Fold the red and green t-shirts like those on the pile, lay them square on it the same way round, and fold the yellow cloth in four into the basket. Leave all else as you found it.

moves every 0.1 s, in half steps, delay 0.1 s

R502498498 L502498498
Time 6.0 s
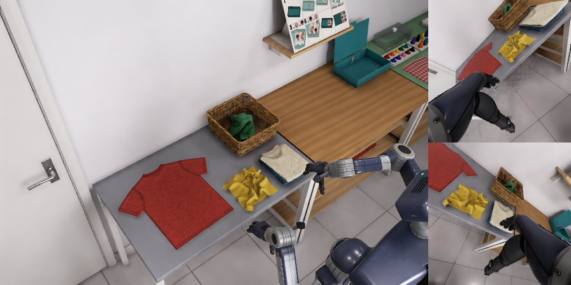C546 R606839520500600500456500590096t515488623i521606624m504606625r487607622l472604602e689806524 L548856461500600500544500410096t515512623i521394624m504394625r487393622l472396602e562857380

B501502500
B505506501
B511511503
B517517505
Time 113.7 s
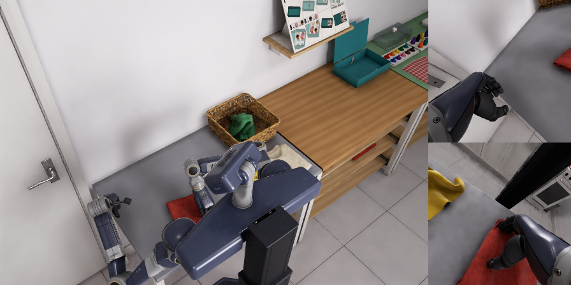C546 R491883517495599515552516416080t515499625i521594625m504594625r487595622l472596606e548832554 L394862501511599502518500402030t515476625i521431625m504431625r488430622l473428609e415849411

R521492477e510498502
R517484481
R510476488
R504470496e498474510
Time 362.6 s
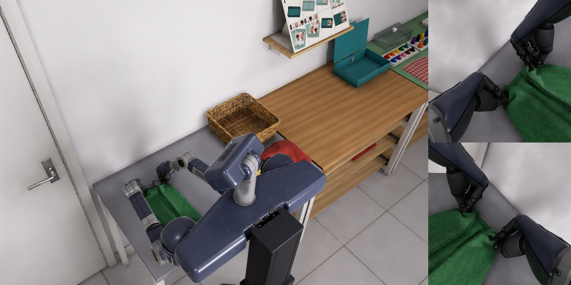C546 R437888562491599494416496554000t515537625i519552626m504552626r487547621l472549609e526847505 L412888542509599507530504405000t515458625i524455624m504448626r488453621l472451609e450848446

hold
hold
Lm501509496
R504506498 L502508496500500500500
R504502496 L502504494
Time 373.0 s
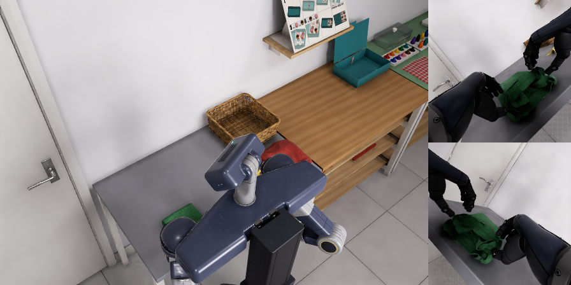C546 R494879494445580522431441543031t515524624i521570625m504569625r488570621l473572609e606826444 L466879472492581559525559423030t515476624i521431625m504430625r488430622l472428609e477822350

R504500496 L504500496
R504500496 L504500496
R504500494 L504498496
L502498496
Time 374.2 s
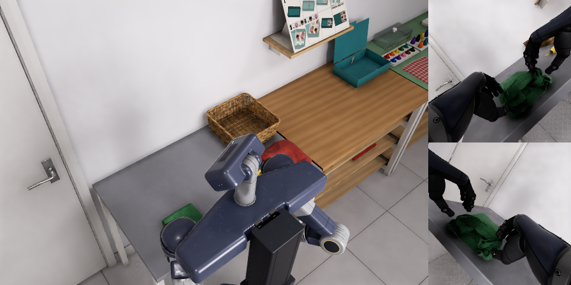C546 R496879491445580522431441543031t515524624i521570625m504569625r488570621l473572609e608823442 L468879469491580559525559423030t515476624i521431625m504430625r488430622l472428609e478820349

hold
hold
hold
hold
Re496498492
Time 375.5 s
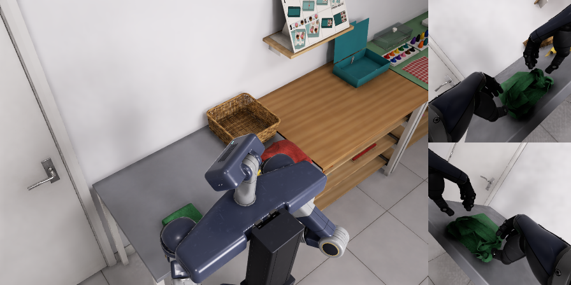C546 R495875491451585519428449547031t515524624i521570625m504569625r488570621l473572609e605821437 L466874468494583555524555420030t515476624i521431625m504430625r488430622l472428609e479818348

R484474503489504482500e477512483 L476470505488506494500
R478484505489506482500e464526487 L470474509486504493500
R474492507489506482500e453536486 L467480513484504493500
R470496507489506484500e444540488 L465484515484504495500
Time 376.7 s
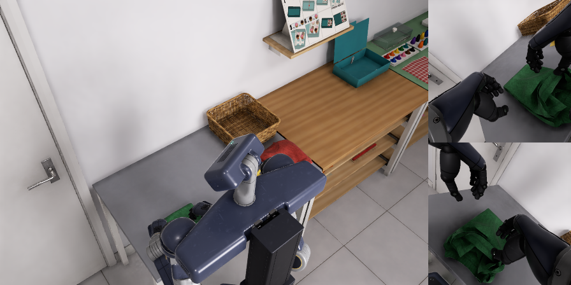C546 R480873492487599502423488562031t515524624i521570625m504569625r488570621l473572609e572844437 L446867478508596526523524406030t515476624i521431625m504430625r488430622l472428609e480846374

R490528498491504484500 L475498525486500497500
R494530496490504488500 L477500527486500497500
R502524492494502492500 L479500529488498498500
R515514485 L483498527490496498500
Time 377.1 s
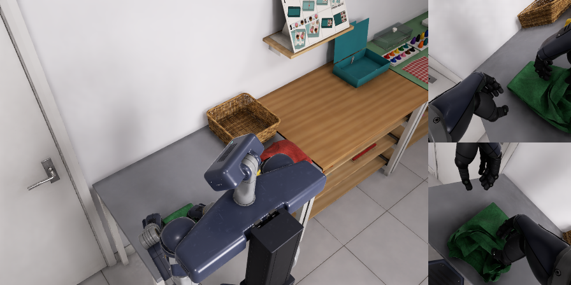C546 R479879491497600496424500565031t515524624i521570625m504569625r488570621l473572609e566847440 L440867483511598516524513404030t515476624i521431625m504430625r488430622l472428609e477855391

R523506473 L485498523490496498500
R525504469 L489498520492496500500
R525504469 L489498518494498500500
R525504469 L489498518496498500500
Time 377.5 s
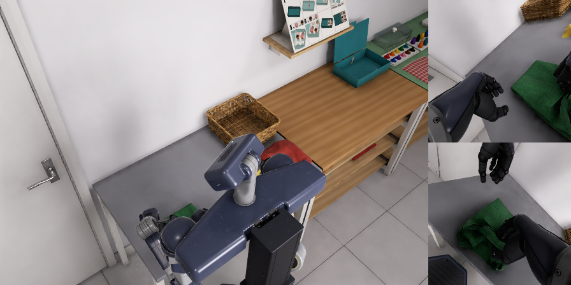C546 R483880485497600496424500564031t515524624i521570625m504569625r488570621l473572609e573842434 L437867488512599510527507404030t515476624i521431625m504430625r488430622l472428609e475858404

R525506471 L491498520496498500500
R523506473 L495498518496500498500
R519504477 L497498516
R515504485 L498500510498500500500
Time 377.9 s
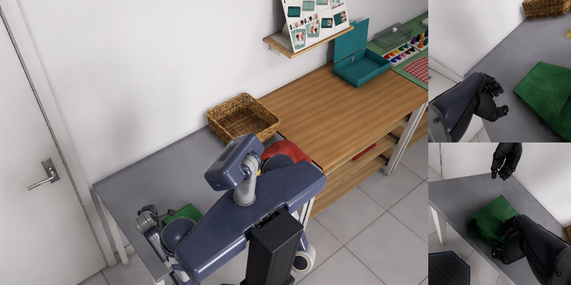C546 R488881480497600496424500564031t515524624i521570625m504569625r488570621l473572609e580836430 L436867492513599508528504404030t515476624i521431625m504430625r488430622l472428609e475858412

R508502490 L500500504
R504500496
hold
hold
hold
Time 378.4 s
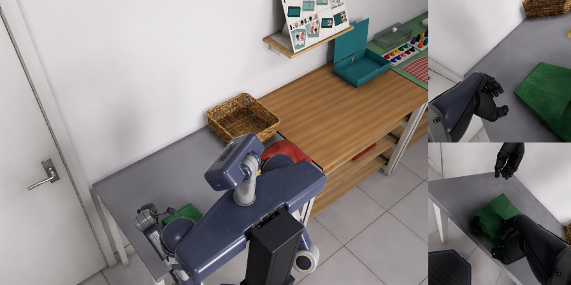C546 R489882479497600496424500564031t515524624i521570625m504569625r488570621l473572609e581834429 L435867492513599507528503404030t515476624i521431625m504430625r488430622l472428609e475858413

hold
hold
R502500498 L502498498
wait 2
R502498498t500499500i500501500m500501500r500502500l500501500 Lt500501500i500499500m500499500l500499500
R502490498500500502500t500498500i500502500m500502500l500502500 L502500500t500502500i500498500m500498500r500498500l500498500
R502480500 L502500502
R500466502500498504500 L504502504r500499500
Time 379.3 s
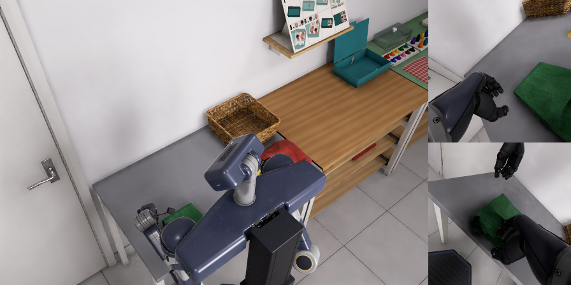C546 R489880478496600496424500564033t515523624i521571625m504571625r487571621l473573609e581834429 L436867492513599507528503404033t515477624i521429625m504429625r488429622l472427609e475858413

R500454510502494506500 L506502508500502502500
R495456532500492506500 L510504512
R490468554498492506500 L513506517500500502500
R485480567498492504500 L513506517500498502500
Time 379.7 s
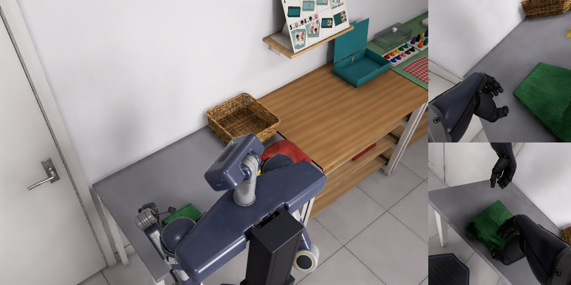C546 R488872483492600496421497561034t515522624i521572625m504571625r487572621l473574609e578840434 L437868494512599507527504404034t515478624i521429625m504428625r488428622l472426609e475858413

R483488573498494502500e442556556 L511506514
R479494573498496500500 L512506512500498502500
R477496573498496500500 L512506512
R471500569498496502500 L514508513
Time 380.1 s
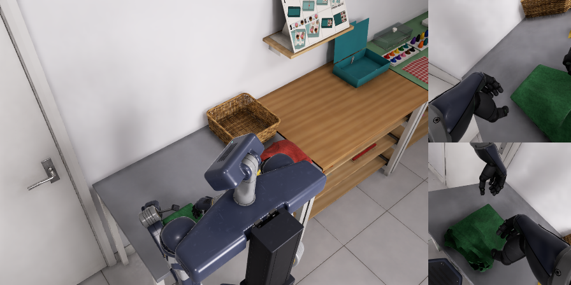C546 R483869501492599494418497557034t515522624i521572625m504571625r487572621l473574609e566852449 L440870498511599507528503404034t515478624i521429625m504428625r488428622l472426609e475858413

R469504567500496502500 L515510515500498502500
R467510565500496500500 L517512515
R466516563500496500500 L517514515500498502500
R468520553 L518516513
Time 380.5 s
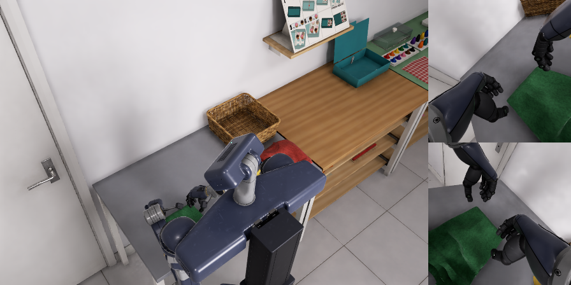C546 R476871514492599493416497555034t515522624i521572625m504571625r487572621l473574609e560858470 L442872501510599506529503404034t515478624i521429625m504428625r488428622l472426609e474858412

R472518545500498502500 L516514509500498502500
R481514529 L510508504
R489508516 L506504502
R496502506 L504502502
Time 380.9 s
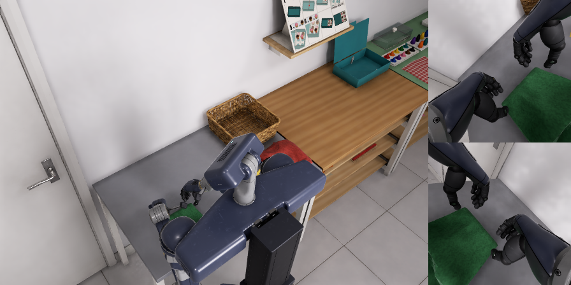C546 R471875523492599492416497554034t515522624i521572625m504571625r487572621l473574609e559858479 L445875503509599506530503405034t515478624i521429625m504428625r488428622l472426609e474858411

hold
hold
L502498498
R500500498
R500504498 L500504498
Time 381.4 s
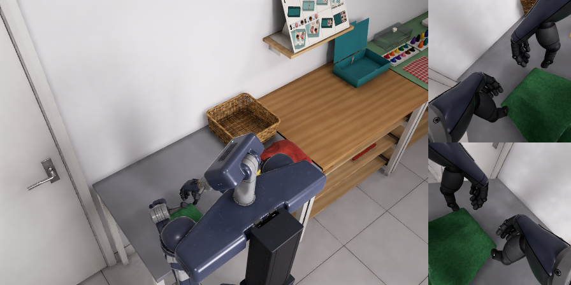C546 R471875523491599492416497554034t515522624i521572625m504571625r487572621l473574609e559858480 L445875504509599506530504405034t515478624i521429625m504428625r488428622l472426609e474858411

R500508498500500498500 L500508498498500500500
R500512500500500496500 L500512498496500498500
R498516500498498496500 L500516500496500498500
R498520498498498496500 L498518500496500500500
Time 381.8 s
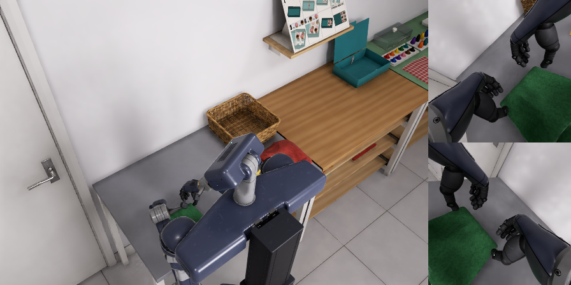C546 R470877523493599492416498554034t515522624i521572625m504571625r487572621l473574609e559858481 L445878503510599504530501405034t515478624i521429625m504428625r488428622l472426609e474858411

R498518498498498496500 L498518500496502500500
R498518498 L500518500496502498500
R498518498498500498500 L500516500496500498500
R498518498498500496500 L498516498496500498500
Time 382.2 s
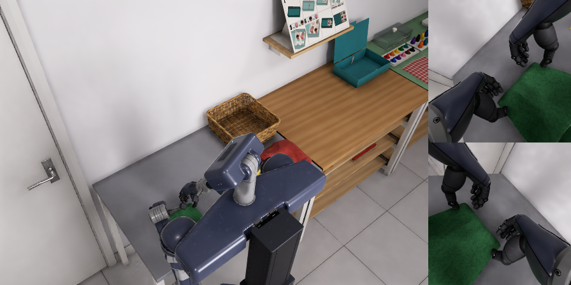C546 R470882523496599490415501553034t515522624i521572625m504571625r487572621l473574609e558858481 L444882504511599501529498404034t515478624i521429625m504428625r488428622l472426609e474858412

R498516498498498496500 L498516498496500500500
R498514498 L500514498496500500500
R498510500498500498500 L502510498
R500504498 L500506498
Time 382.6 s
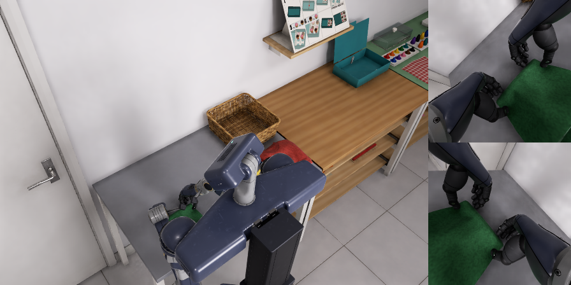C546 R469886523499599489415505552034t515522624i521572625m504571625r487572621l473574609e558858483 L444885504511599498529495404034t515478624i521429625m504428625r488428622l472426609e474858412

hold
R502500498
hold
Lt499500500
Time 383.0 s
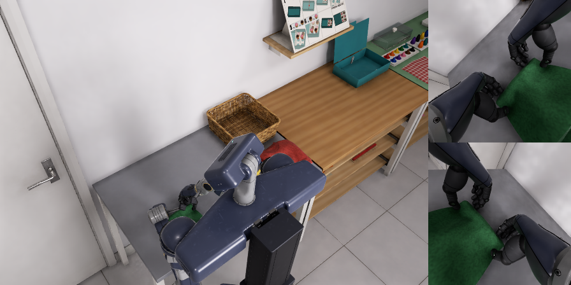C546 R469886523499599488415505552034t515522624i521572625m504571625r487572621l473574609e558858483 L444886503511599498529495404034t515478624i521429625m504428625r488428622l472426609e474858412

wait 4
R500502498 L502502500
R500506498 L502504500
R502506498
R502506498 L502502498
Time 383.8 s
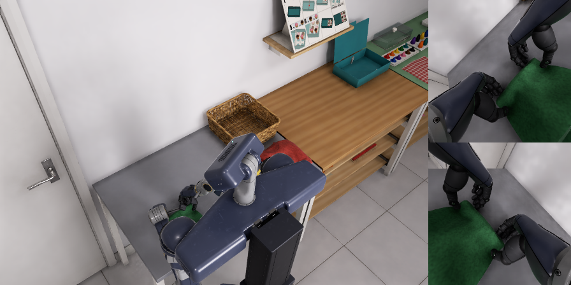C546 R469887523499599488415505552034t515522624i521572625m504571625r487572621l473574609e558858482 L444886504511599498529495404034t515478624i521429625m504428625r488428622l472426609e474858412

R500506498 L502502498
L502502498t500501500
L500502498
R502502498 L500504498
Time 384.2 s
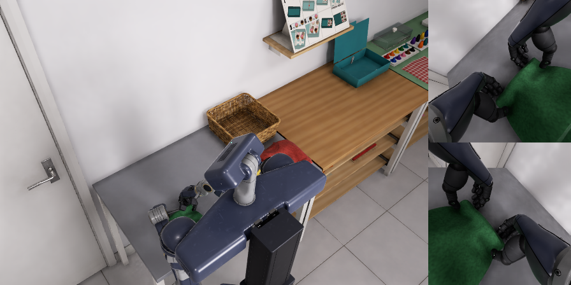C546 R469888523499599488415505552034t515522624i521572625m504571625r487572621l473574609e558858482 L444887504511599498529495404034t515478624i521429625m504428625r488428622l472426609e474858412

R502504498 Lt501500500
L502502498
R500504498
L502502500
Rt501500501 L502502500
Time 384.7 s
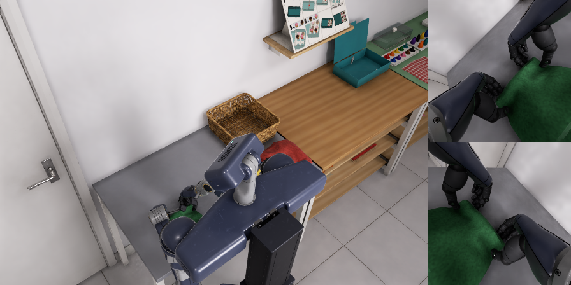C546 R469888523499599488415505552034t515522624i521572625m504571625r487572621l473574609e558858482 L444887503511599498529495405034t515478624i521429625m504428625r488428622l472426609e474858411

L502502500
R502504498
hold
L500500498
Lt499500500
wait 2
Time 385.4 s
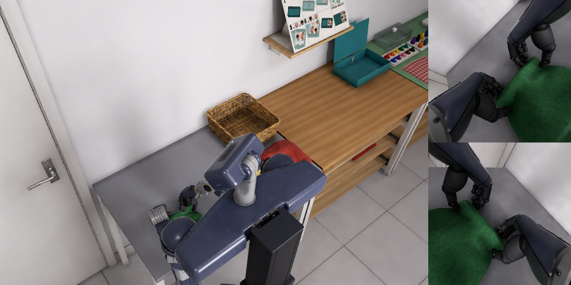C546 R469888523499599488415505552034t515523625i521572625m504571625r487572621l473574609e558858482 L444888503511599498529495404034t515478624i521429625m504429625r488428622l472426609e474858411

Rt500502500m500499500 Li500501500m500501500r500501500l500501500
Rt500506500i500496501m500495500r500496500l500495500 L500502498t500495500i500505500m500505500r500505500l500505500
R502504496 L502502496r500505500
R504504494t500507500i500495500m500495500r500496500l500495500 L502502496i500505500m500505500r500505500l500505500
R504504496t500507500i500493500m500495500r500496500l500495500 L502502496t500495500i500505500m500505500r500505500l500505500
R504504498t500507500i500493500m500495500r500496500l500495500 L502504496i500505500m500505500r500505500l500505500
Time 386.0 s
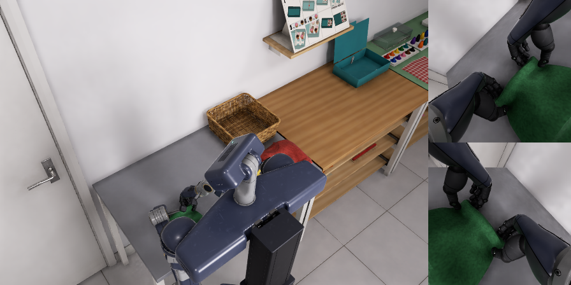C546 R470888522499599488415505552024t515527625i521567626m504566625r488567621l472568609e558858481 L445888503511599498529495404025t515474624i521434625m504434625r488434622l472432609e474858411

R504504498t500508499i500493500m500494500r500496500l500494500 L502504496t500495500i500505500m500505500r500505500l500505500
R504504496t500504499i500492499m500494500r500496500l500494500 L502502496t500494500i500506500m500505500r500505500l500505500
R504504496i500492499m500494500r500496500l500494500 L502504494i500506500m500505500r500505500l500505500
Ri500492499m500494499r500496500l500494500 Lt500493500i500507500m500506500r500505500l500505500
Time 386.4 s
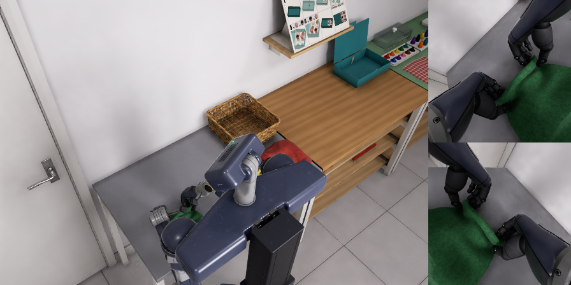C546 R470888522499599488415505552013t515531625i521559626m504559626r488562621l472560609e559858480 L445888502511599498529495404017t515471625i521439626m504440626r488441622l472439609e474858410

R504504496i500492499m500494499r500496500l500494500 L500504494t500492499i500508499m500506499r500505500l500505500
R506504496i500492499m500494500r500496500l500494500 L500504494t500497499i500509499m500506499r500506500l501505500
R506504496i500492499m500495500r500495500l500494500 L502504492i500509498m500507499r500506500l501506500
R506504498m500494499r500495500l501495500 Lt499498499r500506500l500505500
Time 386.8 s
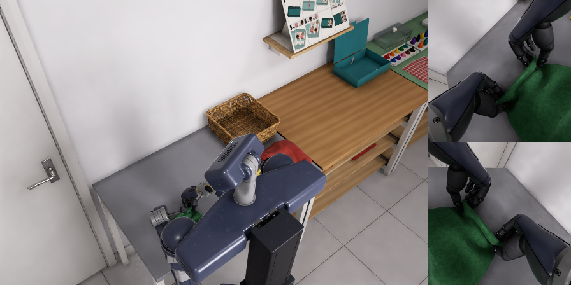C546 R471888521499599488415505552008t515531625i522554627m504553626r487556621l472552610e559858479 L445888502512599498529495404010t516470625i522445627m503445626r488449622l472446609e474858409

Rt500507499m500497499r500491500 Li499503499m501507499l500505500
Rt500515496i499492497m501496498 Lt499495499i499504499m501502499
Rt501522494i498488496m501494497 Lt500487497i499508498m501504498
Rt501522492i498488495 Lt500481495i499512496m500505497
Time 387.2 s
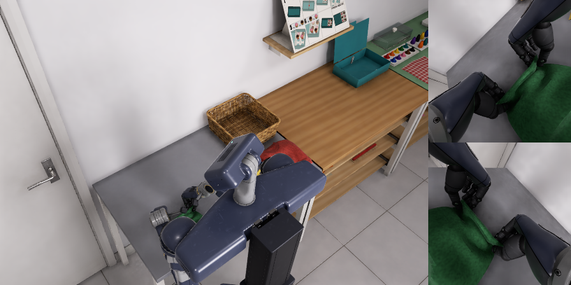C546 R471888521499599488415505552005t516531625i521551626m504551626r487548622l473549610e559858478 L445888501512599499529495404009t516470625i521446627m504447626r488452622l472451609e474858409

Rt501522493 L498506496t500478493i499513495m500507497r500501500
Ri499487495m500493496 Li498513495m500508497
hold
Lt500480493
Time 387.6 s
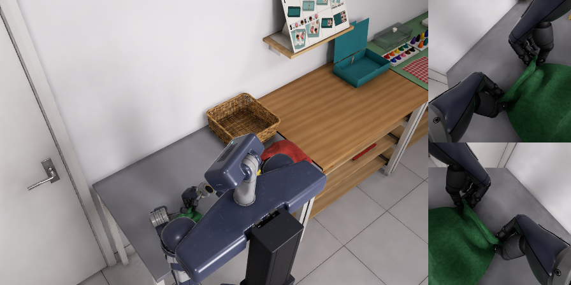C546 R471888521499599488415505552004t515533625i520553626m503552626r487547622l473549610e559858478 L445888501512599499529495404004t516467625i520447626m503448627r488453622l472451609e474858408

Li499514495
hold
hold
R504500500502500500500 L498500496500500500500t501479493m502508496
R504494500 L498494496
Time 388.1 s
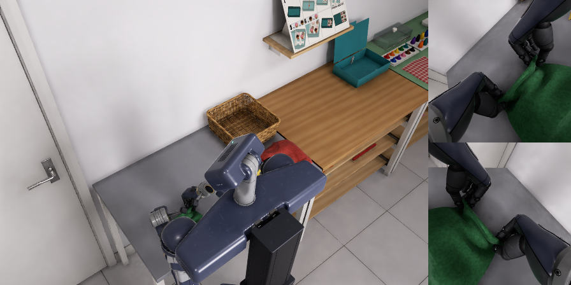C546 R471887521499599489415505552004t515533625i520553626m503552626r487547622l473549610e559858478 L445888501512599499529495404004t516467625i520448626m503448627r488453622l472451609e474858409

R504484498504500502500 L500484494502500502500m501508496
R506474498506500506500 L502474494506500504500
R506466496506500506500m501493497 L502466492508500502500
R506460494506500506500 L502460490508500502500
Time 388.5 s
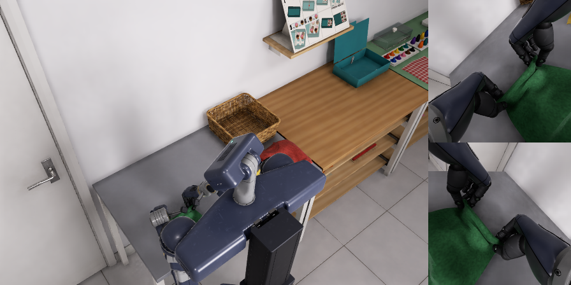C546 R471883521496600492414501552004t515533625i520553626m503552626r487547622l473549610e559858476 L446883501511599502529499404004t516467625i520448626m504448626r488453622l472451609e474858407

R506458492504500506500 L502458490508500502500
R508460492504500506500i500485494 L504458492508500502500
R508460492504500508500 L504458490508500504500
R508460492504500508500 L504460488506500504500
